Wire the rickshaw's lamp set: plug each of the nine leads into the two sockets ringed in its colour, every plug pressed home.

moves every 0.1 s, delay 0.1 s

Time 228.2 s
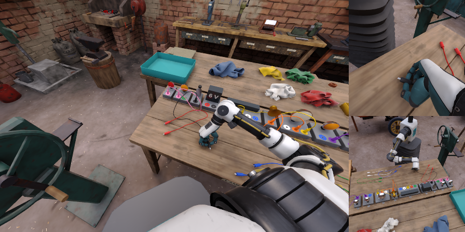C551 R552646323527591468404527496002t518534606i519558608m506544563r490542557l478542551e608590278

R515500555527519489500t501507496i501492496r499501499
R515496557529518491500t501508495i501491495
R515491557531516492500t501510495i501490494
R514488556532515493500t501511495i502489494
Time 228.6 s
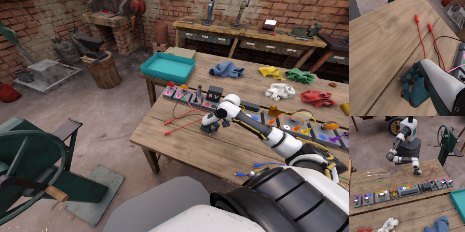C551 R558646344533594493410534528002t518534605i518557607m506545563r490543556l478542551e608589278

R513484554533513494500t501510495
R513480551534511494500t501512495i502488494
R513477546535510493500t501512494
R513477539534509492500
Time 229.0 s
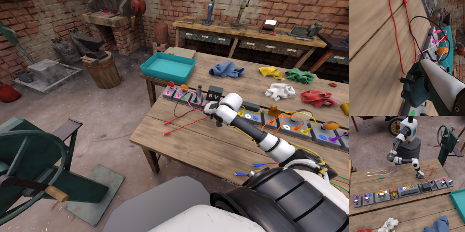C551 R564638368542586528420521557002t517534606i518557608m506545563r490543556l478542551e606595275

R510479531532508491500
R507482522528506490500
R504487516524505490500
R503493514519504490500
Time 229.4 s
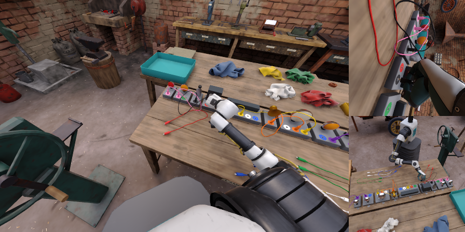C551 R569629382557560557429501570002t517534606i519557608m506545563r490543556l478542551e595611269

R502500513513503492500
R502505514507501495500
R502506510503500497500
hold
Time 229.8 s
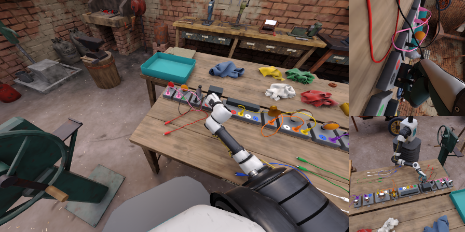C551 R570630387562548562431498572002t517534606i519557608m506545563r490543556l478542551e587617268

Rt502509496i502491495
Rt501505498i501494497
hold
hold
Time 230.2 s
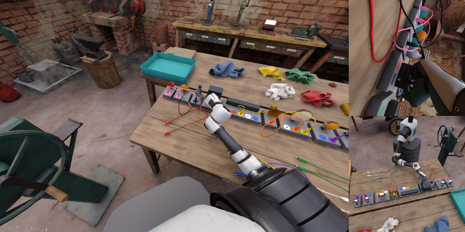C551 R570630388563547562431498572002t517534606i519557608m506545563r490543556l478542551e586618269

R502501500500501501500
R504503501
R503503500
R501503499499500500500
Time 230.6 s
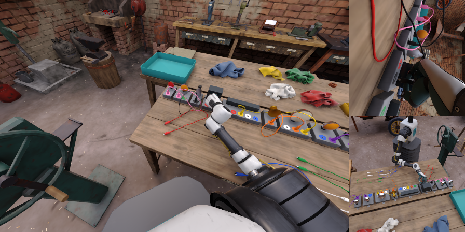C551 R571632388563548561431497573002t517534606i518557608m506545563r490543556l478542551e586617268

R499503499
R499504500
R500504499
R500504499
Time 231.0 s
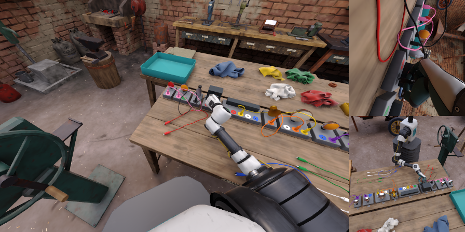C551 R572634388563548561431498573002t517534606i518557608m506545563r490543556l478542551e586618268

R500504498t501506497i501493497
Rt502508497i502491496
R501502499t502509496i502490495
Rt502510495i502489494
